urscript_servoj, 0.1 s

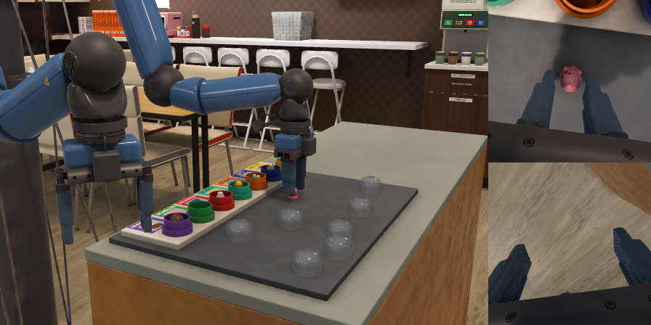R joints 5 16 99 0 -115 29, 515 -251 940, 0 0 -100, 56 83 0, 94. L joints 12 12 87 0 -99 -12, 501 304 844, 0 -1 -100, 0 100 -1, 34. Torso joints 737. Base. Camera 1062 -729 1226, -54 80 -27, 83 56 -1
servoj([0.0818, 0.2750, 1.7342, 0.0011, -2.0132, 0.5116]) # right
rq_move(0) # right
servoj([0.2091, 0.2045, 1.5254, 0.0063, -1.7291, -0.2040]) # left
rq_move(164) # left
set_torso([0.737])
set_base([0.000, 0.000, 0.0000])

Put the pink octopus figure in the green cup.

servoj([0.2093, 0.2050, 1.5203, 0.0064, -1.7248, -0.2042]) # left
rq_move(175) # left
